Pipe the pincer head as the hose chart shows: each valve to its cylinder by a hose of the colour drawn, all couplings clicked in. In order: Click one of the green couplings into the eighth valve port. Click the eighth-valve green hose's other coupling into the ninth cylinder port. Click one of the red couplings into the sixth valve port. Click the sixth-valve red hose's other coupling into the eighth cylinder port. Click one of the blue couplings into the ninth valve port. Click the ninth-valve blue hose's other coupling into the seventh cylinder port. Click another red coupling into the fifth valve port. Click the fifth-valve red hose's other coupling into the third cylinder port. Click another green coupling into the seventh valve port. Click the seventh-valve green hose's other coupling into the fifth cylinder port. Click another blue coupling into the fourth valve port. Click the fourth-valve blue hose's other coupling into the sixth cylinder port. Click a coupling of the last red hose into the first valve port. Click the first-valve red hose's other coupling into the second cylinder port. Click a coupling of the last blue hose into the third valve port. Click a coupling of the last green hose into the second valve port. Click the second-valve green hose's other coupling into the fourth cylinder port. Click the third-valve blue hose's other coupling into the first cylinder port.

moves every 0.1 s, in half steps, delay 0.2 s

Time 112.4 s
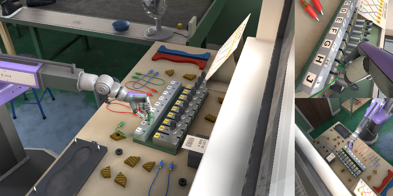C538 R488720501547561436578506563000t517538621i516561622m507533571r492529564l483531557e420682519

R493512503500500480500
R494512501499500483500
R497508499
R499506498
hold
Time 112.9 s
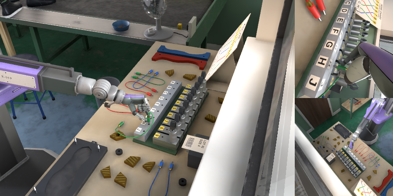C538 R488723502552556436578498562000t517538621i516561622m507533571r492529564l483531557e416688519

R497500499
hold
hold
hold
R497500499t501508497l501500502
hold
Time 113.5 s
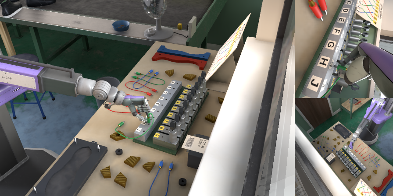C538 R488723502552556436578498563000t517538621i516561622m507533571r492529564l483531557e416688519

hold
Rt499505499i501493499m500500501r499501499
R500500500t499505499i501493498
Rt498494503i500499500m499504516r499502514l499502513
R497498499t498498502i500497499
